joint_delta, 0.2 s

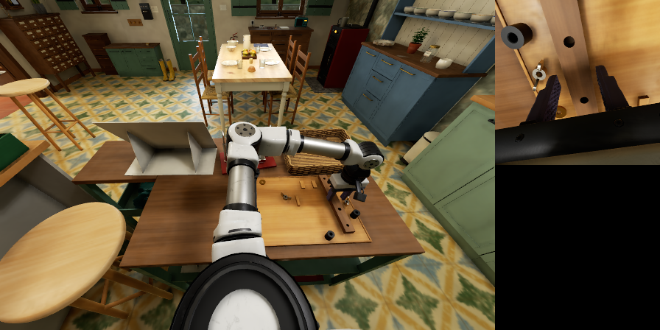R joints -4 95 97 103 87 82 80, 584 -365 53, 0 0 -100, -3 100 0, 46. Torso joints 617. Base. Camera 250 -3 608, 68 -3 -73, -4 -100 0

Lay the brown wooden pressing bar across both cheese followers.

R502488515498515488504460 B500500500
